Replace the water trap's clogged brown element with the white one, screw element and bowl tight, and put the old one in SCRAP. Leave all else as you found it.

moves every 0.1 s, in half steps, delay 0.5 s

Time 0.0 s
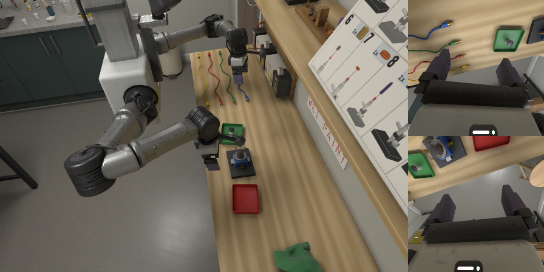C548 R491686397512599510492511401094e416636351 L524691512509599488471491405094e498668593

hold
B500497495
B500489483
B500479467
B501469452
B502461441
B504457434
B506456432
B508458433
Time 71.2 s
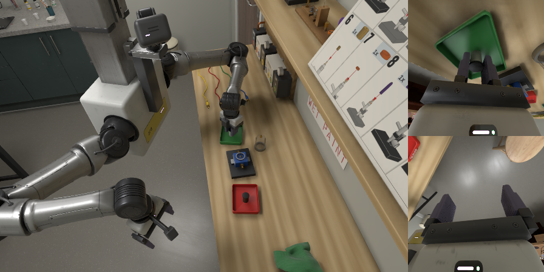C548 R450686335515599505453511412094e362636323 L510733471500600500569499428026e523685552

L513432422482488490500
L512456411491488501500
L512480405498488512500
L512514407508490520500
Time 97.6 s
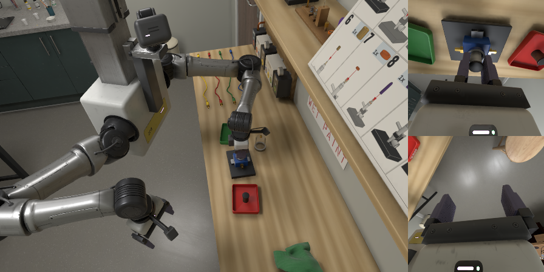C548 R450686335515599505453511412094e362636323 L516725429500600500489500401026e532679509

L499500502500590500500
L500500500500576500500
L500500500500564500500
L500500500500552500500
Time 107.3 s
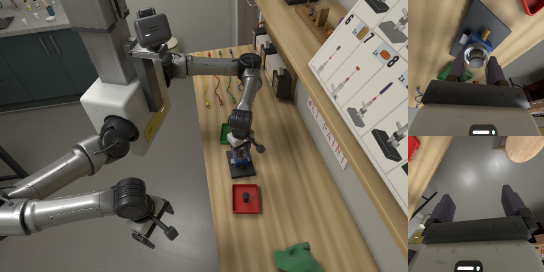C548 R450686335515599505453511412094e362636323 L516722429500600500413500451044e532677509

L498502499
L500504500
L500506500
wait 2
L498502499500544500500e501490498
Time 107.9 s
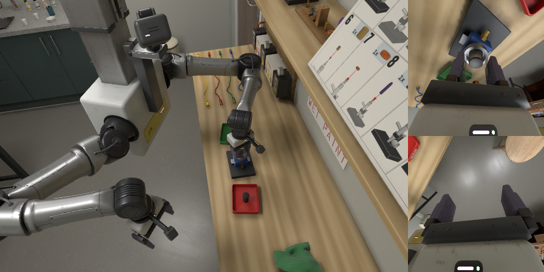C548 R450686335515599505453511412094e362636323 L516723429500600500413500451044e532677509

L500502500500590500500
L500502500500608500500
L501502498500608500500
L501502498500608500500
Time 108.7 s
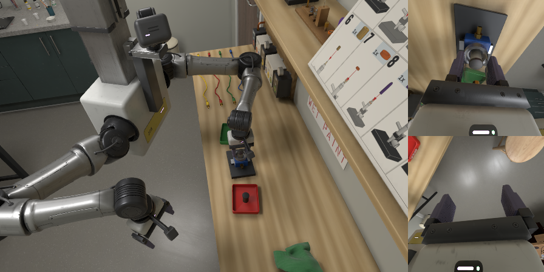C548 R450686335515599505453511412094e362636323 L516723429500600500400500501044e532676509

L499502497500608500500
L499502497500608500500
L499502497500610500500e501488498
L499502497500610500500
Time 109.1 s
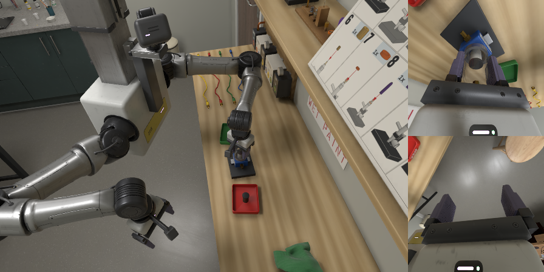C548 R450686336515599505453511412094e362636323 L516723429500600500441500580044e533675509

L499502497500610500500
L499502497500610500500
L499502497500608500500
L499502497500608500500
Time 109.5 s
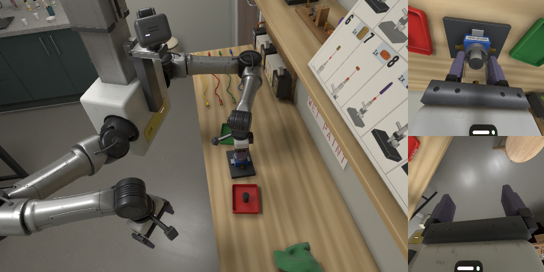C548 R450686336515599505453511412094e362636323 L516723429500600500517500598044e533673509

L499502497500602500500
L499502497500564500500
L499502497500524500500
hold
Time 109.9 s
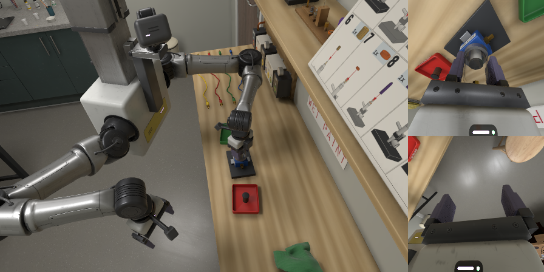C548 R450686336515599505453511412094e362636323 L516723429500600500584500554044e533672509

hold
L498500499500500500500
hold
hold
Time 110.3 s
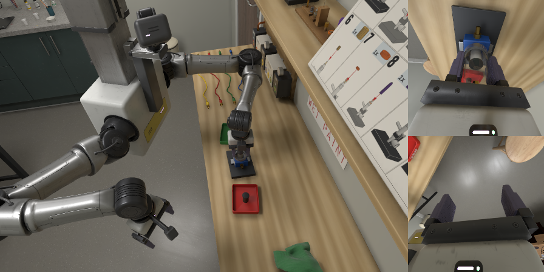C548 R450686336515599505453511412094e362636323 L516724429500600500600500499044e533672509

hold
L500500500500500500500
hold
hold
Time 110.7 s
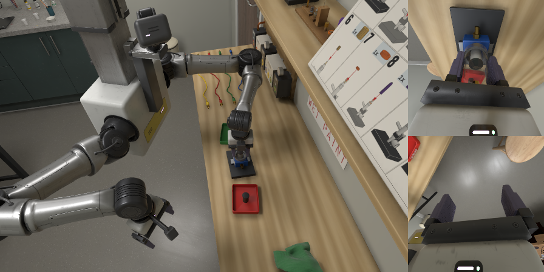C548 R450686335515599505453511412094e362636323 L516724429500600500600500497044e533672509

hold
L500500500500500500510
L500500500500500500507
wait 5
L498500499500470500500
L498502499500424500500
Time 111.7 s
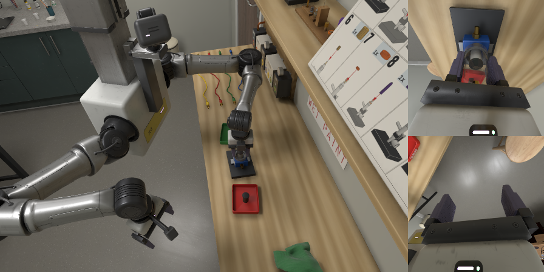C548 R450686335515599505453511412094e362636323 L516724429500600500600500497048e533672509

L499502497500398500500
L501502498500392500500
L500500500500392500500
L500498500500390500500
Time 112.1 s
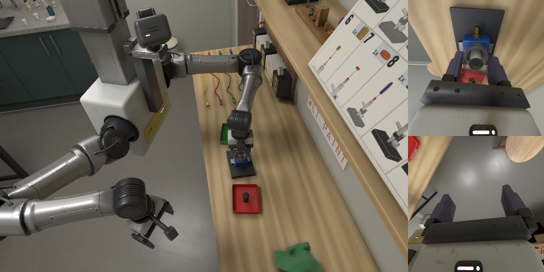C548 R450686335515599505453511412094e362636323 L516723429500600500600500500051e533672509

L500498500500390500500
L500500500500392500500e500502500
L502502501500392500500
L502500501500390500500
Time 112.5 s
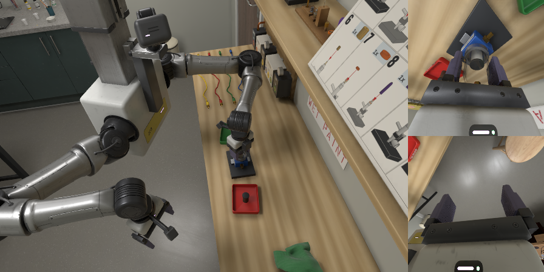C548 R450686335515599505453511412094e362636323 L516724429500600500574500567051e533673508

L500500500500390500500
L500500500500392500500
L500500500500392500500
L500498500500390500500
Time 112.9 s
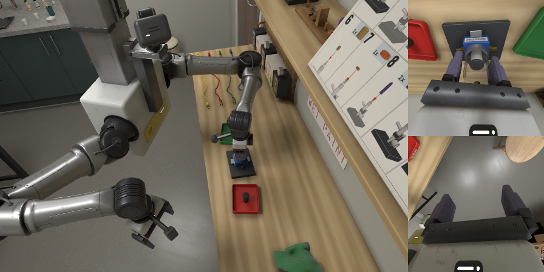C548 R450686335515599505453511412094e362636323 L516724429500600500491500600051e533674508

L500500500500390500500e500500500
L500500500501392498500
L500500500501392498500
L500500500500392500500
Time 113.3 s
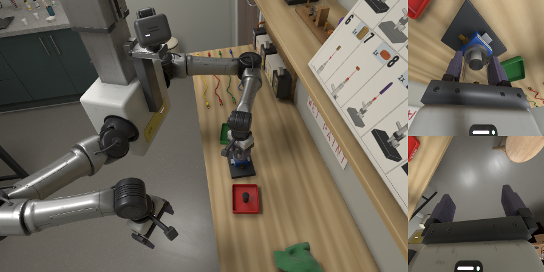C548 R450686335515599505453511412094e362636323 L516724429500600500421500561051e532676509

L499500502500390500500
L500500500500390500500
L500500500500392500500
L500500500500392500500
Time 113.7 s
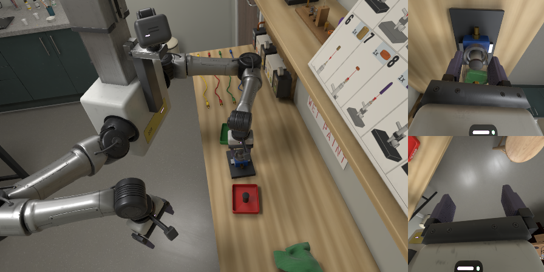C548 R450686335515599505453511412094e362636323 L516723429500600500401500484051e532677509

L500500500500390500500
L500500500500390500500
L500498500500390500500
L500498500500392500500e500500500
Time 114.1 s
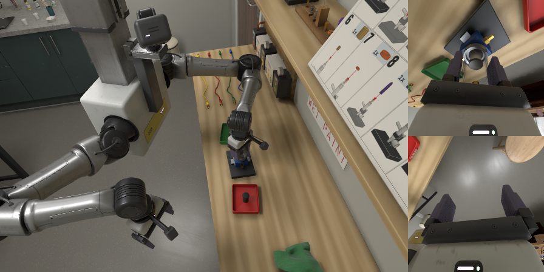C548 R450686335515599505453511412094e362636323 L516724429500600500444500417051e532679509

L500500500500392500500
L500500500500392500500
L500500500502420501500
L500500500502464501500
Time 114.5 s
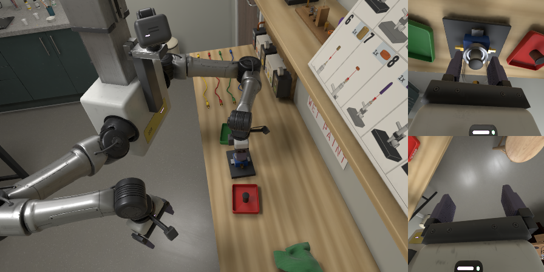C548 R450686335515599505453511412094e362636323 L516723429500600500513500401051e532681509

hold
L500500500500500500460
L500500500500500500460
L500500500500500500460
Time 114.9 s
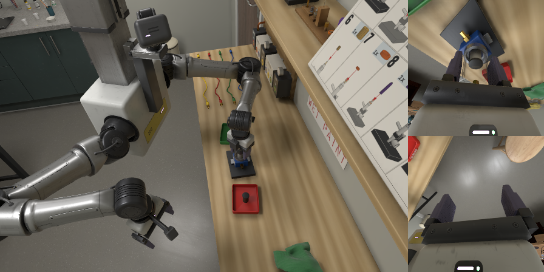C548 R450686335515599505453511412094e362636323 L516723429500600500582500443051e532682509

hold
hold
L500500500500500500460
L500500500500500500490
L500500500500528500490
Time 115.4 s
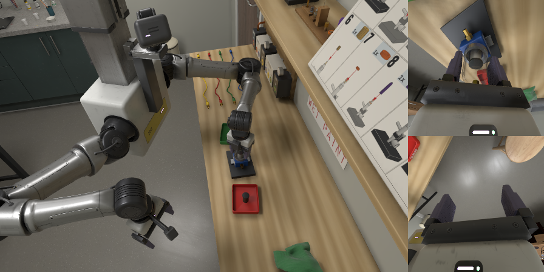C548 R450686335515599505453511412094e362636323 L516723429500600500584500446051e532682509

L500500500500572500490
L500500500500600500500
L501500498500608500500
L501500498500610500500
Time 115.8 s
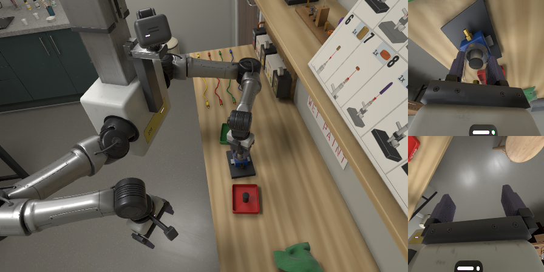C548 R450686335515599505453511412094e362636323 L516723429500600500584500446044e532682509

L501500498500610500500
L501500498500610500500
L501500498499608502500
L501500498499608502500
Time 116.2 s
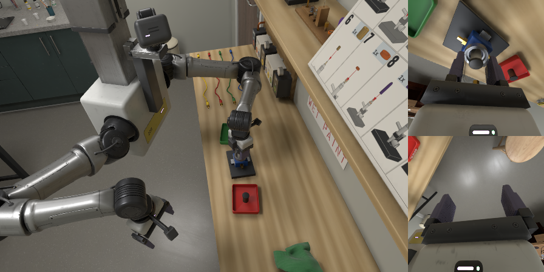C548 R450686336515599505453511412094e362636323 L516723429500600500534500406044e532681509

L501500498500610500500
L501500498500610500500e501486498
L501500498499610502500
L501500498499608502500
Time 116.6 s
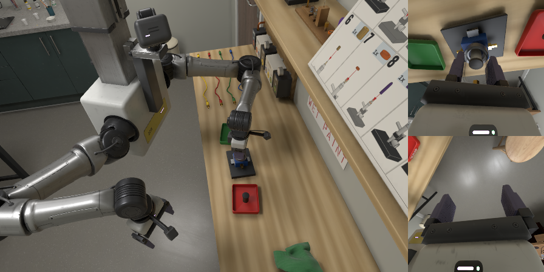C548 R450686336515599505453511412094e362636323 L516723429500600500454500411044e532679509

L501500498500608500500
L501500498500610500500
L501500498500610500500
L501500498502610501500
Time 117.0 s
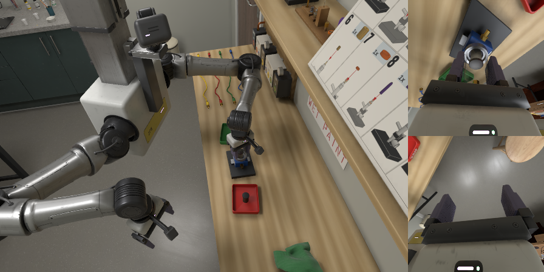C548 R450686336515599505453511412094e362635323 L516723429500600500404500473044e532677509

L501500498502610501500
L501500498502608501500
L501500498502608501500
L500500500500610500500
